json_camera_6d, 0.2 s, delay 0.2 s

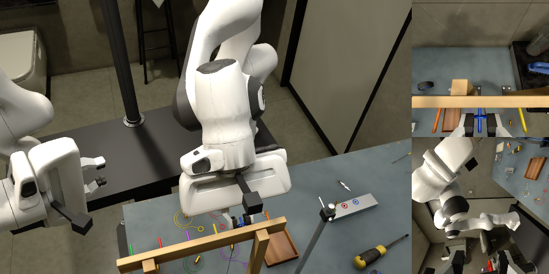R -205 69 682, 82 -29 49, -14 72 67, 40. L 63 151 648, 16 97 20, -96 20 -18, 16. Camera 970, 0 -66 -75
{"right": {"position": [-0.205, 0.069, 0.682], "rotation": [0.552, 0.624, -0.553, -0.144, 0.725, 0.674], "gripper": 0.040}, "left": {"position": [0.063, 0.151, 0.648], "rotation": [0.211, 0.161, -0.964, -0.964, 0.199, -0.178], "gripper": 0.016}}

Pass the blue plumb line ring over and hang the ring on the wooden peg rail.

{"right": {"position": [-0.205, 0.069, 0.682], "rotation": [0.552, 0.624, -0.553, -0.144, 0.725, 0.674], "gripper": 0.040}, "left": {"position": [0.063, 0.151, 0.648], "rotation": [0.211, 0.161, -0.964, -0.964, 0.199, -0.178], "gripper": 0.032}}
